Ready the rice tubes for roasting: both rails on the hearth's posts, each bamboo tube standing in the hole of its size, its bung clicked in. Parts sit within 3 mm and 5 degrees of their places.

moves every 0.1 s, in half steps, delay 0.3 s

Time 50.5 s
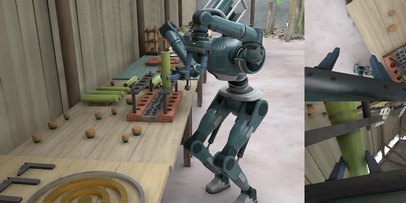C517 R512593660417500445555500417047e522537726 L542570572485598491443499582077e612541611

R500494500
R500464500
R500432500
R500414500499500502500e509446546
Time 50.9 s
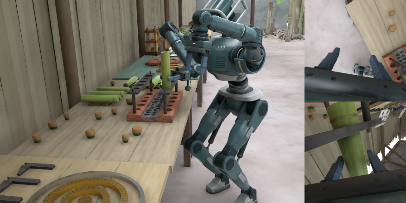C517 R513594660417502445555499417060e522538726 L542570572485598491443499582077e612541611

R500412500e511446547
R500412500e510452549
R499418502499500502500e509460546
R500448500
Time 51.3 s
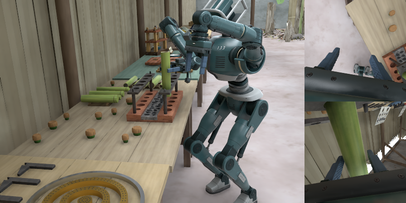C517 R513580660417501445555500417060e522531733 L542570572485598491443499582077e612541611

R501480498
R500498500
hold
hold
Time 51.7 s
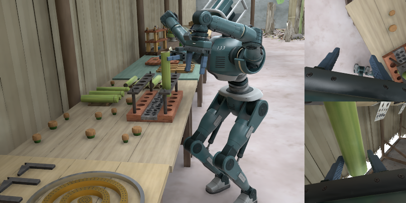C517 R513566661417500444556500417060e524523741 L542570572485598491443499582077e612541611

hold
hold
R498502499
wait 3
R502500501500500500460
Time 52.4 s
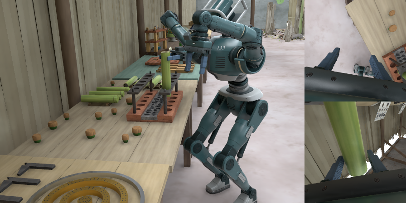C517 R513567661417500445555500417060e524523741 L542570572485598491443499582077e612541611

R500500500500500500460
R500500500500500500460
R500500500500500500460
R500500500500500500490
R500500500500500500490
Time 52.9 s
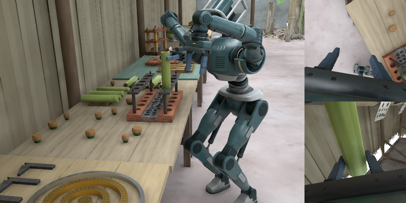C517 R513567661417500445555500417047e524523741 L542570572485598491443499582077e612541611

R500512500500500500490
R500532500501500498500
R498558499502500496500
R499576497e494532462
R501584498e496538456
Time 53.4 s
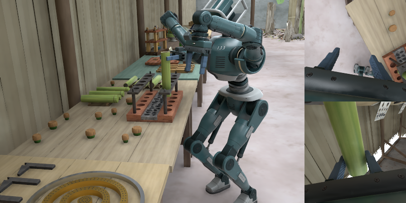C517 R513567661417500445555500417047e524523741 L542570572485598491443499582077e612541611

R501584498e494542455
R501580498
R501572498
R500568500
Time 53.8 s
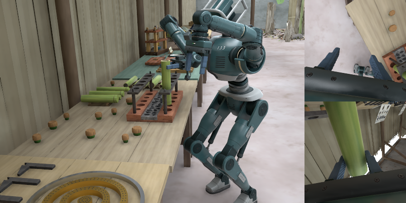C517 R513580661417500445555500417047e523528734 L542570572485598491443499582077e612541611

R500566500
R501548498
R501522498
R500518500
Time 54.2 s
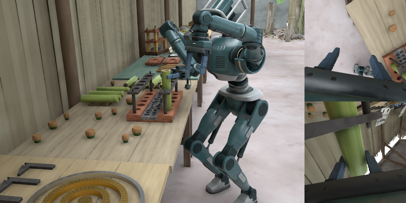C517 R513593661417500445555499417047e522537727 L542570572485598491443499582077e612541611

hold
hold
hold
R500510500505498494519
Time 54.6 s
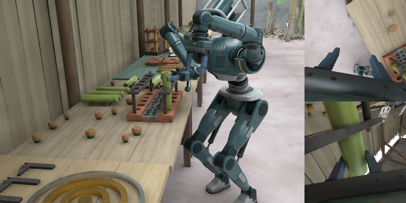C517 R513594660416498445555499416047e522539725 L542570572485598491443499582077e612541611

R500504500e501490507
Re502490505
hold
hold
hold
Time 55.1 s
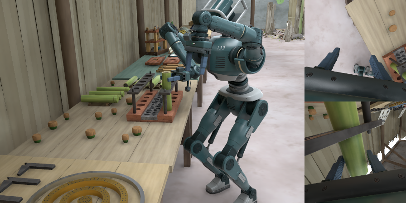C517 R513594660417501445555500417061e522539726 L541570572485598491443499582077e612541611

R512488508500500500492
R527474517
R542456529502500496500e513464519
R544444538505502494500e529436531
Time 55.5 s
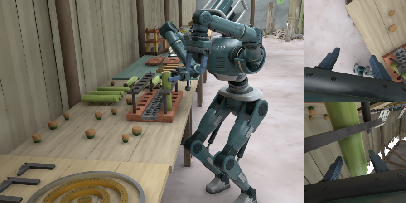C517 R513594661417502444556500417066e522538726 L542570572485598491443499582077e612541611

R525428545508500488500e519422568
R499420550510500483500e495428608
R469422556512500479500
R451430557514500480500e457478652
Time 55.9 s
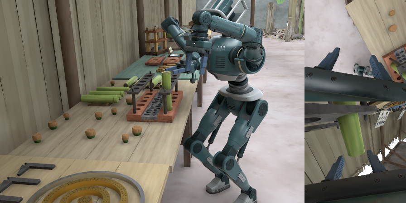C517 R521584667417506445555500417058e525530730 L542570572485598491443499582077e612541611

R439442560515500478500
R430454564515500478500
R427464570515500478500
R426472573516500476500
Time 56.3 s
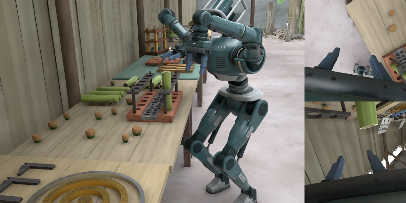C517 R514569679419522446556500417058e520519757 L542570572485598491443499582077e612541611

R426482578516502475500e493542623
R429492581516502475500e502546609
R433502586516500475500e503554597
R434510588518496475500e503562588
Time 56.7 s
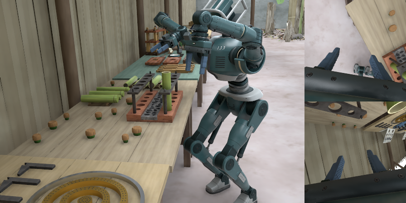C517 R499561693424541449556500417058e514525787 L542570572485598491443499582077e612541611

R438516590518492475500e506564580
R444522591518488475500
R450530592520486476500
R454536593521484474500
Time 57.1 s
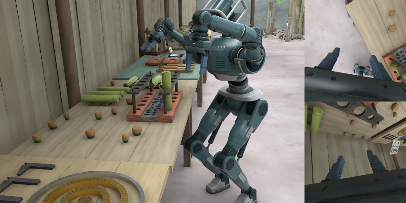C517 R485562711434560454557500418058e514536808 L542570572485598491443499582077e612541611

R458540593523484475500
R460542594522482477500
R465548594524482478500
R468550596524482478500
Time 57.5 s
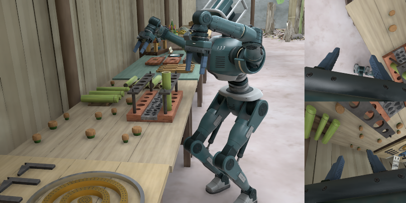C517 R474568730452577458565499424058e516550821 L542570572485598491443499582077e612541611

R473554595525480479500
R477556595525480479500e507520512
R479558596526480481500e506516510
R482558595526480483500e506518510
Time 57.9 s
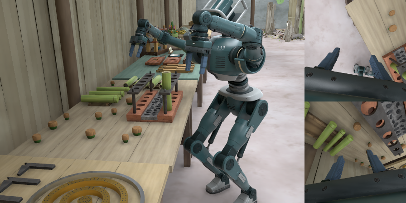C517 R467578750470589466574500433058e518559827 L542570572485598491443499582077e612541611

R484562594526480483500e505522509
R486564595526480483500e506520510
R489566594526480486500
R493566594526480488500
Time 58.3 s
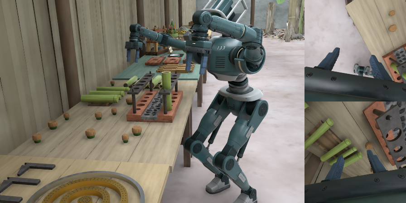C517 R463589767485596478582501443058e520564829 L542570572485598491443499582077e612541611

R496568593526482488500
R499568592526482488500
R500570589525482490500
R503570588523484493500
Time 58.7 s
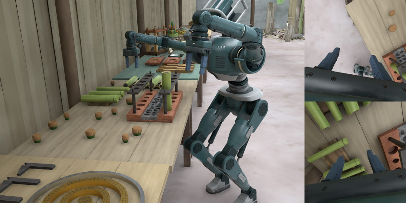C517 R460604789498600497591500458058e521568831 L542570572485598491443499582077e612541611

R507568583522486495500
R512564574520486494500
R513552557515490496500
R513538539510492498500
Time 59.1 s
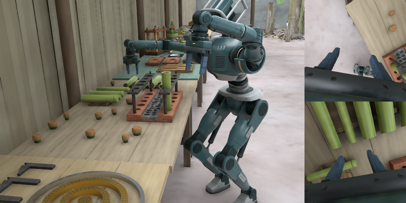C517 R460619808504599514595501469058e523573834 L542570572485598491443499582077e612541611

R509520519505496498500
hold
hold
hold
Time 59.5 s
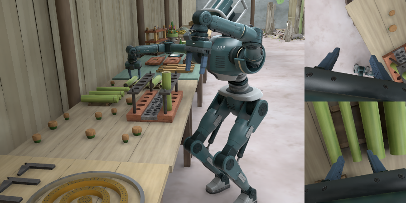C517 R463629819505597524597501476058e528578837 L542570572485598491443499582077e612541611

hold
hold
hold
R498498499
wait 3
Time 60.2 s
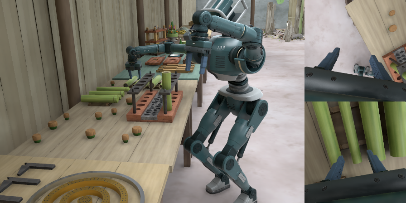C517 R463629819506597525597500475058e528578837 L542570572485598491443499582077e612541611

R500500500500500500482
hold
hold
hold
R500510500
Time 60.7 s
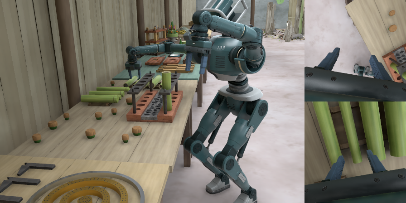C517 R463629819506597525597500475053e527578837 L542570572485598491443499582077e612541611

R499526502
R499538502
R498542499
R500544500
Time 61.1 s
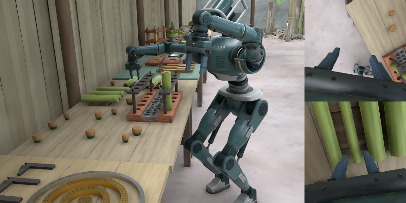C517 R463629818506597525597500476040e527578837 L542570572485598491443499582077e612541611

R500544500
R500540500
R500532500
R500520500
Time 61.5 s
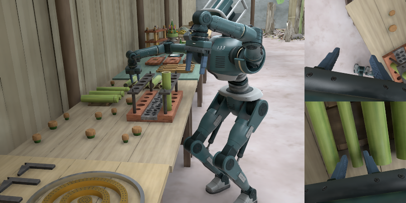C517 R462638818506597525597500476040e527578836 L542570572485598491443499582077e612541611

hold
R500502500
hold
hold
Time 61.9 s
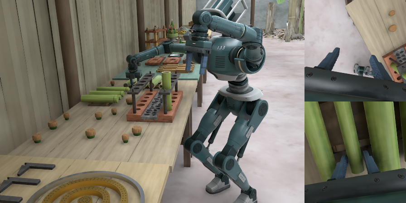C517 R462645819506597525597500475040e526577836 L542570572485598491443499582077e612541611

R500500500500498500460
hold
hold
hold
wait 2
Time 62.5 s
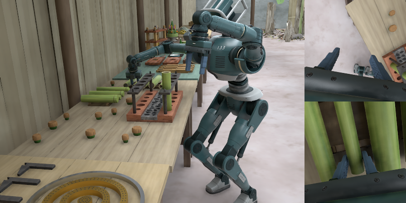C517 R462645819506597525597500476032e526577836 L542570572485598491443499582077e612541611

R500490500
R500470500
R499444493496496503500
R500422480489490504500
R503410466480482504500
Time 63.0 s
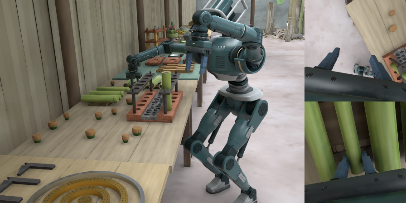C517 R462644819506597525597500476031e526577836 L542570572485598491443499582077e612541611

R505404452474478503500
R508406442472476502500
R510410436473476501500
R514414433473474501500
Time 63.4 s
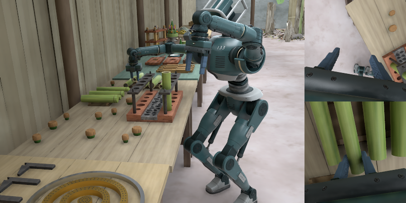C517 R463630815502599517599501483031e529579838 L542570572485598491443499582077e612541611

R515418434473474501500
R517424435472474498500
R519426436471474495500
R520428434471476495500
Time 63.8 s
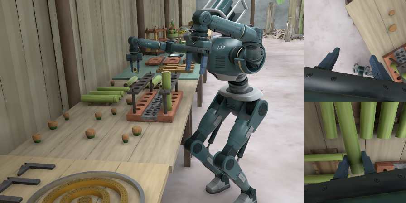C517 R465611802499600497600501501031e529578838 L542570572485598491443499582077e612541611

R523430436474476494500
R525432437474474494500
R527432438473474492500
R531434439472476489500
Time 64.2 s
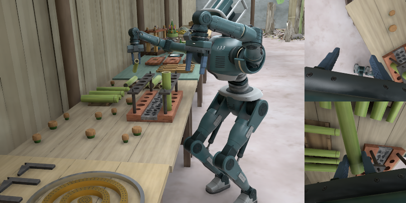C517 R469596789504597476598501519031e526574836 L541570572485598491443499582077e612541611

R533436438474476490500
R535438439475474488500
R540438439475474488500
R541438440476476486500
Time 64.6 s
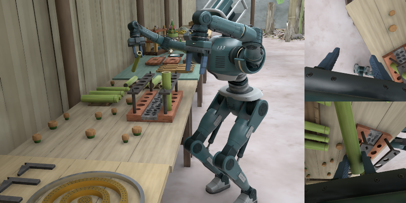C517 R475582776515590459593501537031e522569833 L542570572485598491443499582077e612541611

R545438442476476486500
R548440441476474484500
R551444442477474483500
R558446443478474481500e487478481
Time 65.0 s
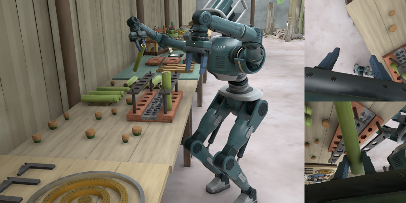C517 R483569763531579448585501553031e518565829 L542570572485598491443499582077e612541611

R564446444478476481500
R570450445481476480500
R576456447482474478500
R585464451482474478500
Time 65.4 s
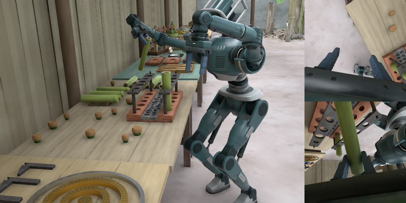C517 R495557751551565444574501568031e515561824 L541570572485598491443499582077e612541611

R596476457482476476500
R599492467484478477500
R596512479486478478500
R581524492489482481500e510516516
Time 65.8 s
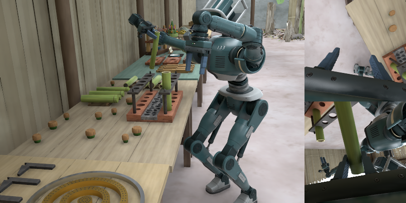C517 R511548740570548447560501580031e512559821 L541570572485598491443499582077e612541611

R562528500493486486500
R536522504495492491500
R514514502
hold
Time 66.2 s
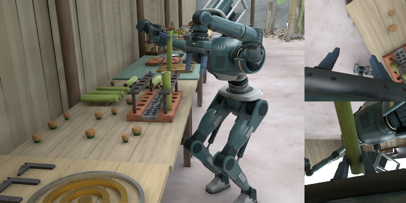C517 R530549735584531455547501588031e513562823 L542570572485598491443499582077e612541611

hold
hold
R495512502
R493526501
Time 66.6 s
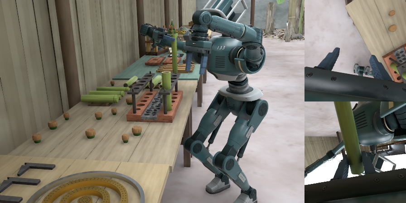C517 R535552736587527458544501590031e514564824 L542570572485598491443499582077e612541611

R493540501
R497546501501500503500
R500540500
R500536500505500504500
R498528499
